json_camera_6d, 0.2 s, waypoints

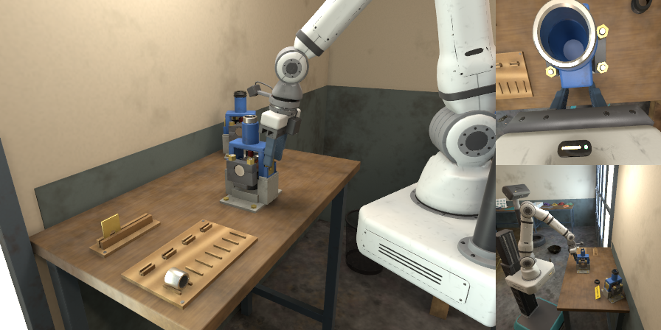R 62 -17 837, -14 88 44, 54 -31 78, 38. Base. Camera 407, -2 -93 -36
{"arm": {"position": [0.062, -0.017, 0.837], "rotation": [-0.831, -0.352, 0.432, 0.538, -0.307, 0.785], "gripper": 0.038}, "base": [0.000, 0.000, 0.000]}

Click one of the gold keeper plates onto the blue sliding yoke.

{"arm": {"position": [0.062, -0.009, 0.840], "rotation": [-0.832, -0.336, 0.441, 0.539, -0.306, 0.785], "gripper": 0.028}, "base": [0.000, 0.000, 0.000]}
